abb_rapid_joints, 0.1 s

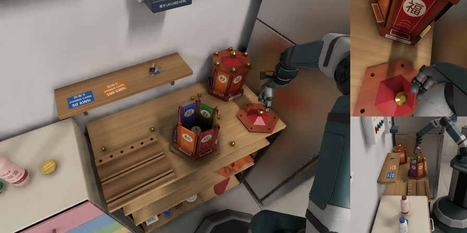R joints 90 40 88 47 -7, 67 -533 89, -7 53 -84, 9 -84 -54, 32, tips 15 25 125, 23 71 98, 5 73 103. Torso joints 576. Base. Camera 317 54 730, 13 -58 -80, -98 -20 -1
MoveAbsJ [90.4,40.0,88.0,47.3,-7.0], vmax, fine, tool0;
g_MoveTo 32.4;
Set_thumb [15.1,24.8,124.6];
Set_index [23.2,70.9,97.7];
Set_middle [4.7,73.4,103.2];
Set_torso [576.2];
Set_base [0.0,0.0,0.0];

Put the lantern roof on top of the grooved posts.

MoveAbsJ [90.7,40.4,87.9,46.5,-6.8], vmax, fine, tool0;
g_MoveTo 32.5;
Set_thumb [15.2,24.8,124.6];
Set_index [23.2,71.0,97.6];
Set_middle [4.7,74.0,103.2];
Set_base [0.1,0.0,0.0];
